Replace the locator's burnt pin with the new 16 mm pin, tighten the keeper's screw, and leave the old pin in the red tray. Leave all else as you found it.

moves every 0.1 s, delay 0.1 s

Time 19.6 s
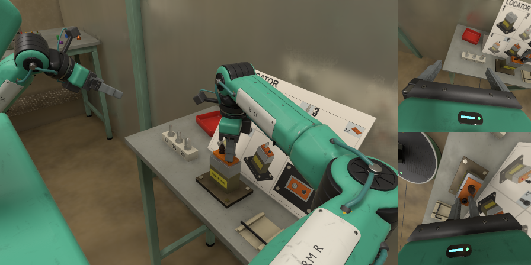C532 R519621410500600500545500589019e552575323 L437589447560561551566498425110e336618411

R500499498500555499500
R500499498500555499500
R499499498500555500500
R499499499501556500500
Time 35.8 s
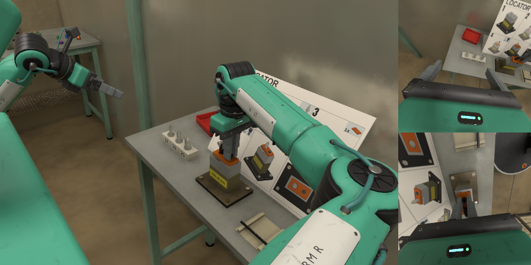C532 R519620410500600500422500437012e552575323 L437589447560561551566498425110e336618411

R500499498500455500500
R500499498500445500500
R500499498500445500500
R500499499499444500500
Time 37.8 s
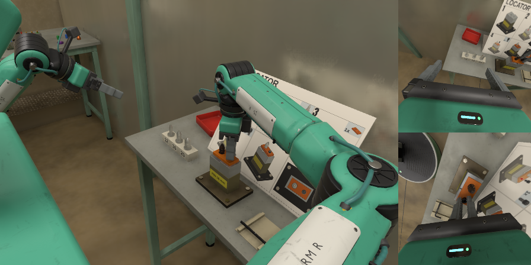C532 R519620410501600500507500600012e552573323 L437589447560561551566498425110e336619411

R499497499
hold
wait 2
R499500499
R499501499500500500515
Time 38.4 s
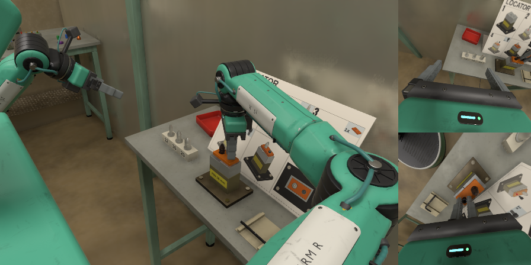C532 R519620410500600500496500600012e552573323 L437589447560561551566498425110e336618411

R499501499500500500507
hold
hold
R500499498501503500500
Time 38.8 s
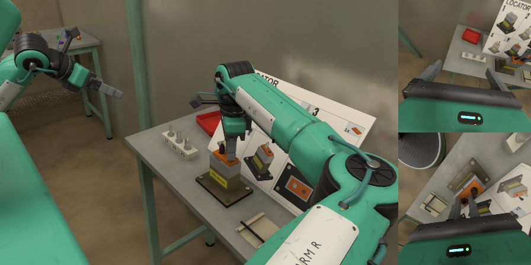C532 R519620411500600500497500600019e552574323 L437589447560561551566498425110e336618411

R500499498501518500500e499505502
R500499498500534500500
R500499498500542500500
R500498499500543500500
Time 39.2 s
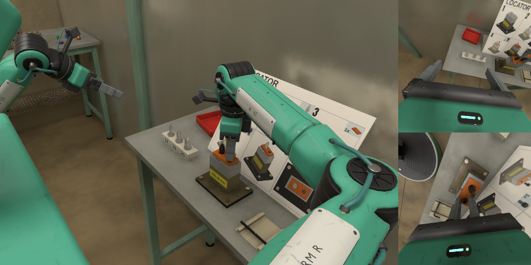C532 R519620410500600500543500590019e552575323 L437589447560561551566498425110e336618411

R500499499500543500500
R499499498500540499525
R499499498501526499500
hold
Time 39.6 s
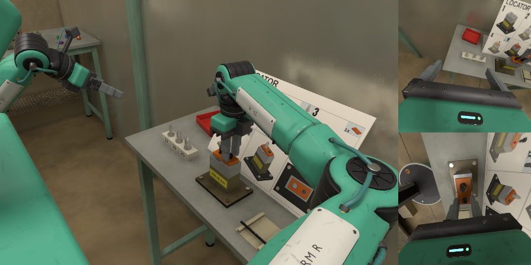C532 R519620410500600500579500562044e552574323 L437589447560561551566498425110e336618411

hold
R500499499501500501500
R500500499505500505500
R499501499510500508500
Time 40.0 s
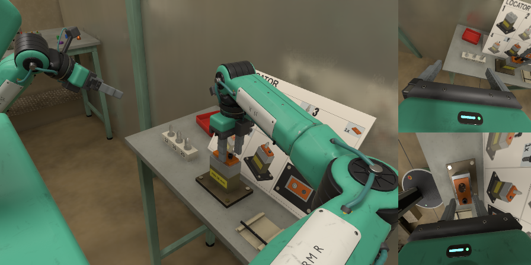C532 R519620411497600503580500561044e554576321 L437589447560561551566498425110e336618411

R499503499514500510500
R498504500514500510500
R498503501514500510500
R498503501513500510500
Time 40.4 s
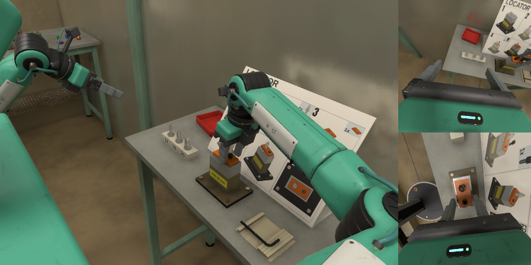C532 R518622411483596523580500561044e561584312 L437589447560561551566498425110e336619411

R499502500511500509500
R499501499508500506500
R499499499505500503500
hold
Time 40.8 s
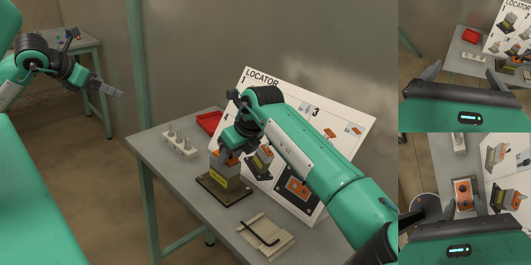C532 R518622412475591534580500560044e565590306 L437589447560561551566498425110e336619411

hold
R499500498500499500460
R499500498500499500460
R500500499500500500460
hold
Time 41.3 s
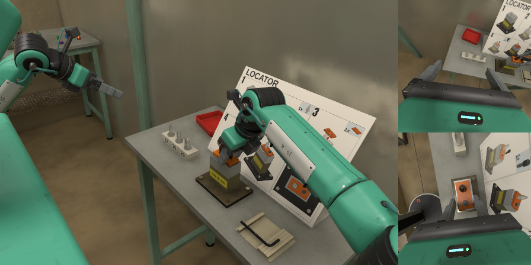C532 R518622412474590534579499561044e565590306 L437589447560561551566498425110e336619411

hold
R500500499500500500466
R500499498
R500496499
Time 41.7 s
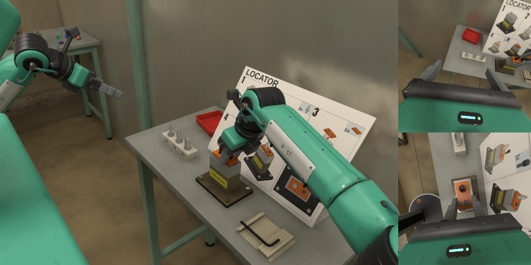C532 R518622412474590534579500561034e565590306 L437589447560561551566498425110e336619411

R499491499
R499485499
R499482498
R500480498
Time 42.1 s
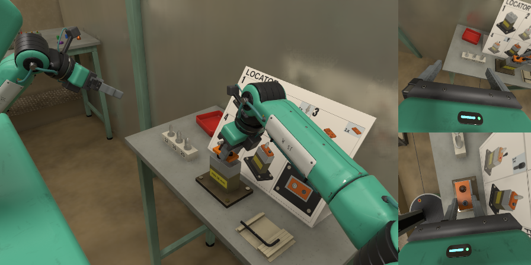C532 R518617412474590534579500561034e565587307 L437589447560561551566498425110e336619411

R500479499
R500481499
R500484498
R500490498
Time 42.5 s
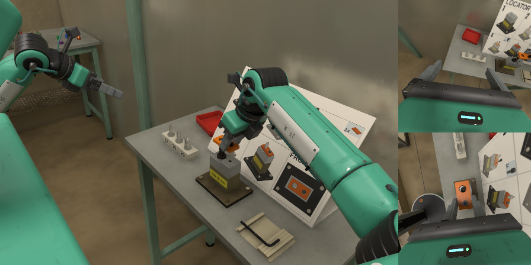C532 R518611412474590534579500561034e565583307 L437589447560561551566498425110e336619411

hold
hold
R503499494 L505499496500500501500
R508499488 L511500494499501502492
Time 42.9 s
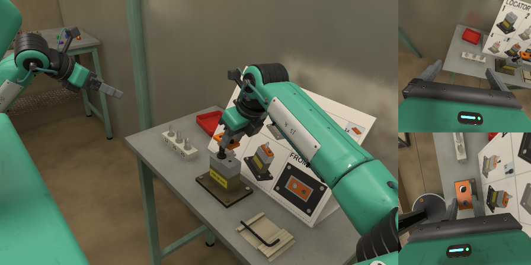C532 R518610411474591534579500561034e565583307 L437590447560562551566498425110e336618411

R516499478 L522501489498501504500
R522499469 L532502485497502505491
R528499460 L542503481496503507500
R532499455 L547504479495503508491
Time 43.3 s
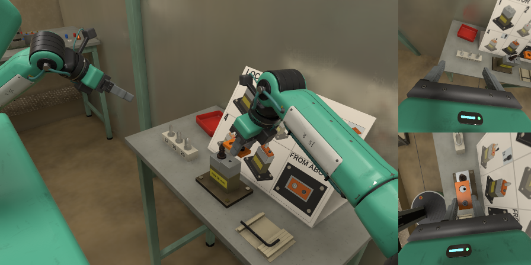C532 R527610400475590535580499561034e572584295 L450591442557568546564499423093e338598422

R534500454499500501500 L548504478495503508500
R532500455 L547505478495503508492e539394521
R529499459 L548505479494503508500e552402515
R525499464 L550505478494503508491e564416511
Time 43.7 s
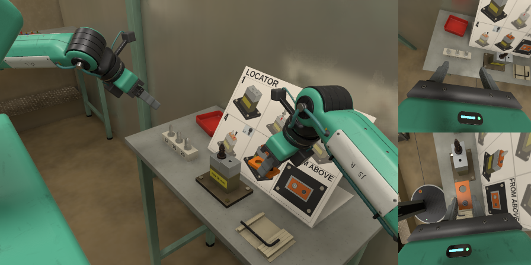C532 R541610381474590534580500561034e579587275 L471594433549578539561501421077e353553432

R518499474 L550504478494504508500
R511500483 L551504477494504508491
R505499491 L551504478494504507500
L551504477494504507493
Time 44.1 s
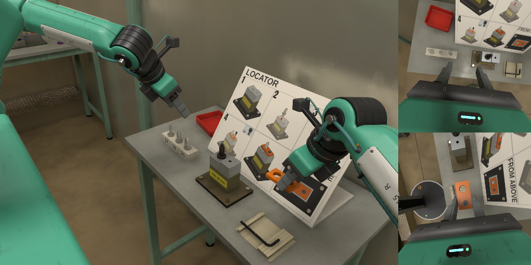C532 R547610374474590534580500561034e580587267 L495596424539588528556501417051e382528433

L549505478494504507500e568481497
L546506479494504506500e562491497
L531515485496503504500e546500499
L516523492498502502500e529506502
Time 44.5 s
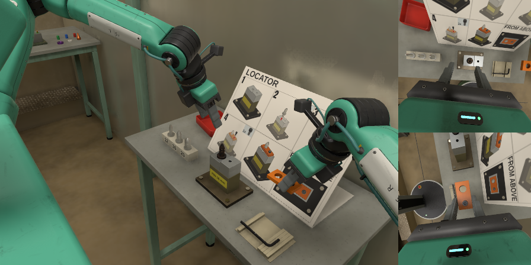C532 R547610374474590534580500561034e580587267 L511600417533592521553501415052e407522432

L504522497e515508504
L500516499500500499503e509507504
L499507499500500499500
L499502499500500500497
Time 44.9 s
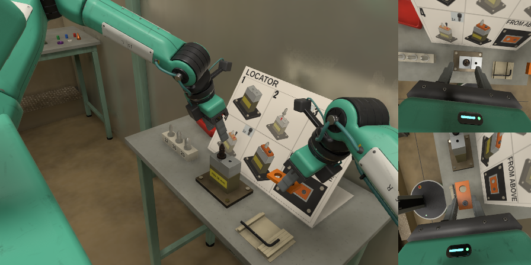C532 R547610374474590534580500561034e580587267 L512608416533592520552500415054e411525433

hold
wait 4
R499499500 L499498498
hold
hold
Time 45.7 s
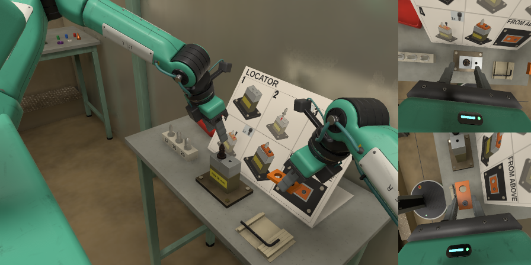C532 R547610374474590534580500561034e580587267 L512608416532592520552500415050e411524433

hold
L501504499500500500495
L504509498500501500486
L507515498
L508519498
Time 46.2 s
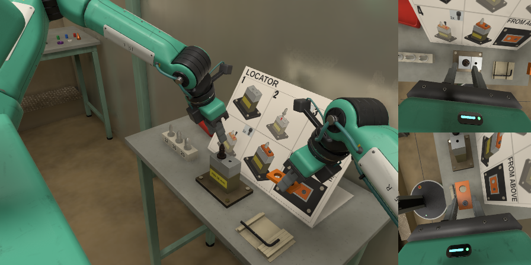C532 R547610374474590534580500561034e580587267 L513610416532592520552500414036e414525433

L506518499
L502513499
L500510499
L500510499500501499503
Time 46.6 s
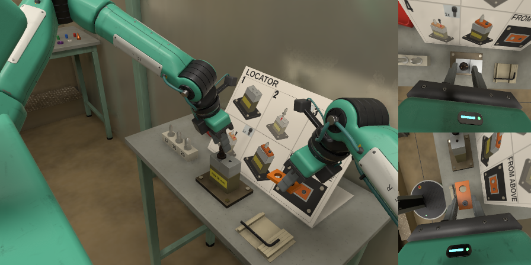C532 R547610374474590534580500561034e580587267 L516618416532592520552500414036e419527433

L500509500
L500508500500500500495
L500504500
hold
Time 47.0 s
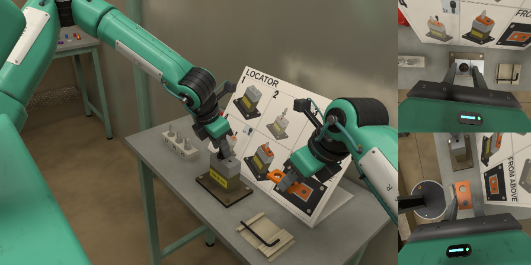C532 R547610374474590534580500561034e580587267 L516622416533592520551500414034e420529434

hold
L499499499500500500466
hold
hold
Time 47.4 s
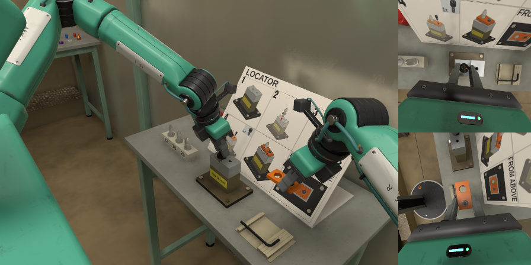C532 R547610374474590534580500561034e580587267 L516622416533592519551500414015e420529434

hold
L499499499
L499495499
L499489499
L499483499e496498500
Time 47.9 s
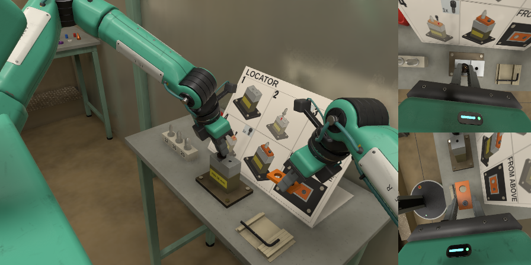C532 R547610374474590534580500561034e580587267 L516619416533592519551500414015e419528434

L499480499e495497499
L500478499e495496498
L500479499
L499486499
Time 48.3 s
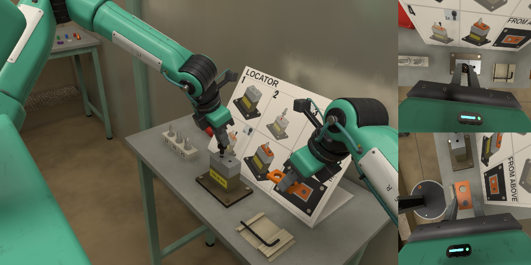C532 R547610374474590534580500561034e580587267 L516611416533592519551500414015e416526433

hold
hold
hold
hold
L498497504500501500500
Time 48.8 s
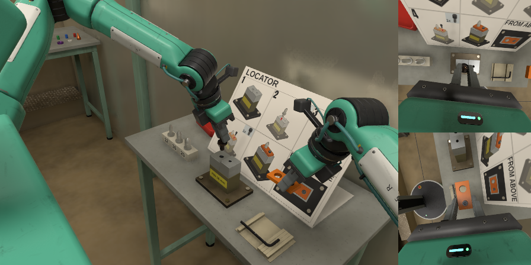C532 R547610374474590534580500561034e580587267 L516610416533593519551500414015e416525433

L496495511500502500500
L492491521500503500500
L488488531500504500500
L485486541500506500500
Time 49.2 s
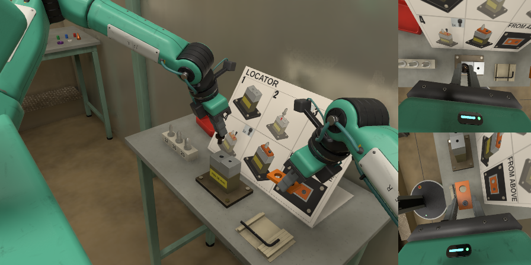C532 R547610374474590534580500561034e580587267 L514607425533593518547500412015e408527435

L485486547500506500500e471518511
L487490550500506500500e476520511
L489496551500506500500e483520510
L493503550501505500500e492520509
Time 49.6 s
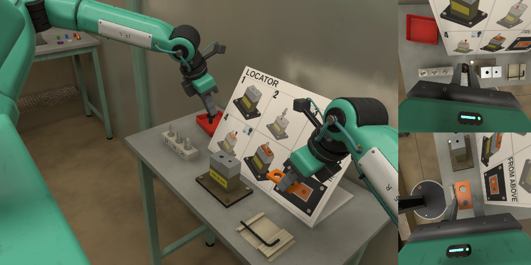C532 R547610374474590534580500561034e580587267 L508604446535593514539499408015e397535439

L497509549501505500500e499518508
L499514550501505500500e507512505
L500517550501504500500e513508504
L501518550501504500500e516512505
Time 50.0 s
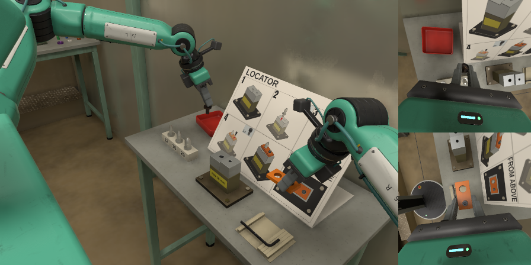C532 R547610374474591534580500561034e580587267 L508610471535593512532500405015e398541441

L501519551500504499500e521511505
L501519550500504499500
L501519548501504499500e526516505
L500525535e524514503
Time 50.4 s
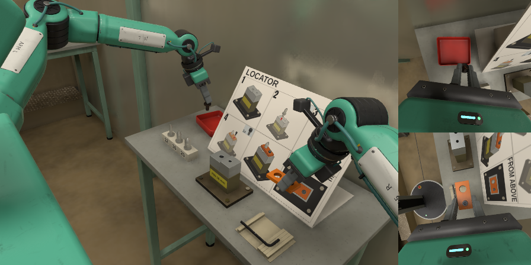C532 R547610374474591534580500561034e580587267 L508618489537593509526499404015e406547443

L500529521501501500500e520515503
L500525508e513514503
L500518501
L500508498
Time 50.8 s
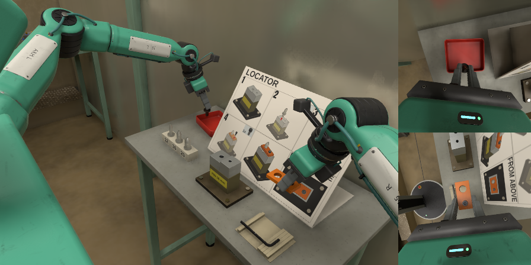C532 R547610374474591534580500561034e580587267 L508629496537592509525500403015e410551445

hold
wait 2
L500499498
hold
L500499497
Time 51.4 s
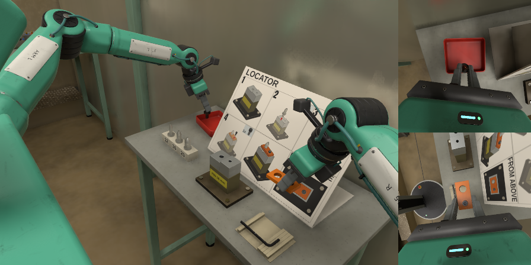C532 R547610374474591534580500561034e580587267 L508630496537592510525500403015e411552445

L500498497
hold
hold
hold
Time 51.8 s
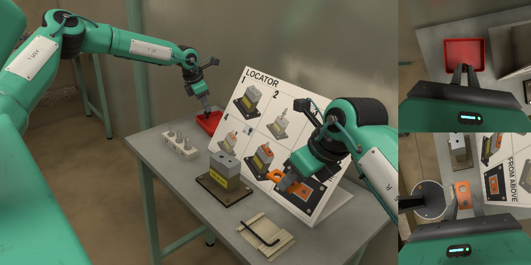C532 R547610374474591534580500561034e580587267 L509630495537592510525500403015e411552445

L502502500500501500500e510501499
L503506503e516500498
L505511505500502500500e524499497
L506513507e528498495
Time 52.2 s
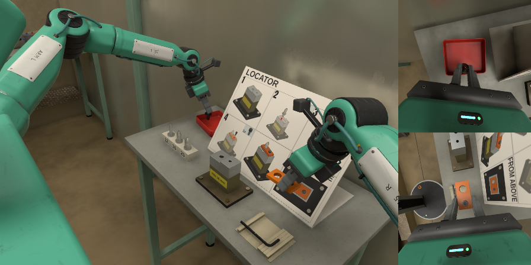C532 R547610374474591534580500561034e580587267 L510634497537593508524499403015e416551444

L505512506501502500500e529497494
L503510504e525497494
L501506501e518499496
L499505500e513501497
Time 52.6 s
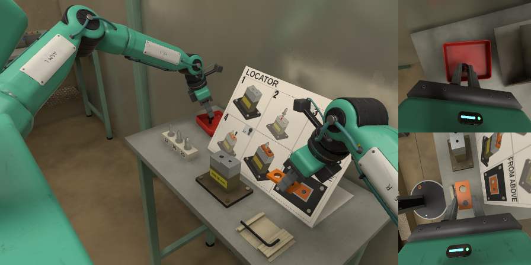C532 R547610374474590534580500561034e580587267 L512639499537592508522500402015e424549442

L499505499e510503498
L499504499e510502498
hold
hold
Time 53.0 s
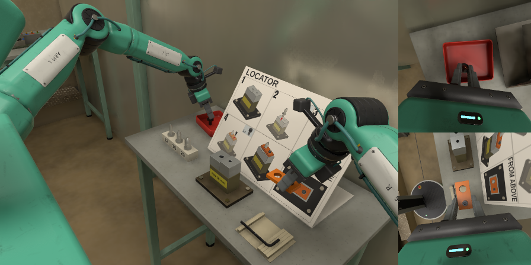C532 R547610374474590534580500561034e580587267 L512640499538592509522500402015e427548441

hold
hold
L500501498
L500500498500500500521
hold
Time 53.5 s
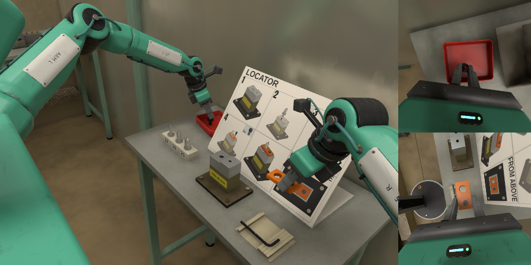C532 R547611374474590534580500561034e580587267 L512640499537592509522500402036e427548441

hold
hold
L499497498
L499494499
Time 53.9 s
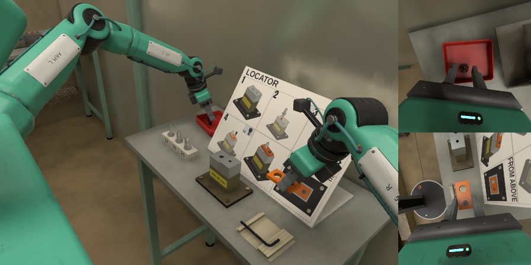C532 R547610374474590534580500561034e580587267 L512640499537592508522500402036e427547441

L499488499
L500479499
L499473497500499500504
L495473492500497501500
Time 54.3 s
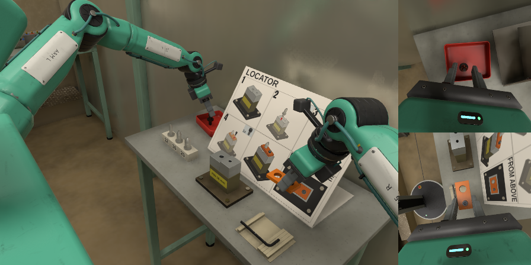C532 R547610374474590534580500561034e580587267 L512633499538592509522500403036e425543440

L489476485500493501500e486481496
L481481473500487501500e474477495
L473485463500482501507e469472492
L471487458500480501500e472470488
